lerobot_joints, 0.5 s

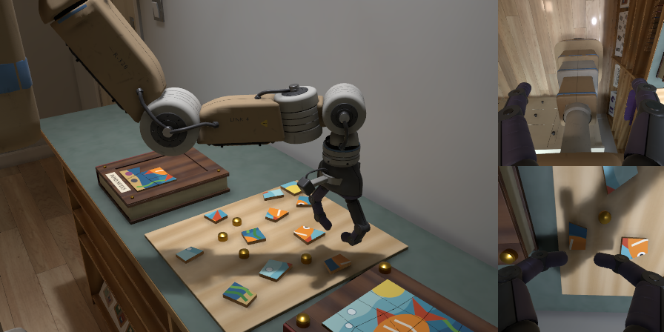R joints -16 21 126 73 9 -100 -132, -219 -630 70, 0 0 -100, 100 0 0, 30, tips 0 -24 130, 0 23 131. L joints 116 -15 -94 91 -79 24 -72, 285 -30 329, 0 0 -100, 0 -100 0, 126, tips 0 75 146, 0 -74 147. Torso joints 663. Base. Camera -726 -131 551, 76 -48 -44, -55 -84 -3
{"right_j1.pos": -16.3, "right_j2.pos": 21.5, "right_j3.pos": 125.7, "right_j4.pos": 72.7, "right_j5.pos": 9.5, "right_j6.pos": -99.6, "right_j7.pos": -132.2, "right_grip.pos": 24, "right_thumb_x.pos": 0.0, "right_thumb_y.pos": -23.5, "right_thumb_z.pos": 129.8, "right_index_x.pos": 0.0, "right_index_y.pos": 22.8, "right_index_z.pos": 130.6, "left_j1.pos": 115.6, "left_j2.pos": -14.6, "left_j3.pos": -93.6, "left_j4.pos": 91.4, "left_j5.pos": -78.9, "left_j6.pos": 24.3, "left_j7.pos": -72.5, "left_grip.pos": 100, "left_thumb_x.pos": 0.0, "left_thumb_y.pos": 74.6, "left_thumb_z.pos": 146.0, "left_index_x.pos": 0.0, "left_index_y.pos": -74.0, "left_index_z.pos": 146.6, "t1.pos": 663.2, "forward.pos": 0.0, "left.pos": 0.0, "turn_left.pos": 0.0}

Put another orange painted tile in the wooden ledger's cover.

{"right_j1.pos": -16.1, "right_j2.pos": 21.3, "right_j3.pos": 125.3, "right_j4.pos": 73.3, "right_j5.pos": 9.6, "right_j6.pos": -99.8, "right_j7.pos": -132.0, "right_grip.pos": 23, "right_thumb_x.pos": 0.0, "right_thumb_y.pos": -23.5, "right_thumb_z.pos": 129.8, "right_index_x.pos": 0.0, "right_index_y.pos": 22.3, "right_index_z.pos": 130.7, "left_j1.pos": 115.5, "left_j2.pos": -14.6, "left_j3.pos": -94.0, "left_j4.pos": 90.6, "left_j5.pos": -78.8, "left_j6.pos": 24.5, "left_j7.pos": -73.2, "left_grip.pos": 100, "left_thumb_x.pos": 0.0, "left_thumb_y.pos": 74.6, "left_thumb_z.pos": 146.0, "left_index_x.pos": 0.0, "left_index_y.pos": -74.0, "left_index_z.pos": 146.6, "t1.pos": 663.2, "forward.pos": 0.0, "left.pos": 0.0, "turn_left.pos": 0.0}
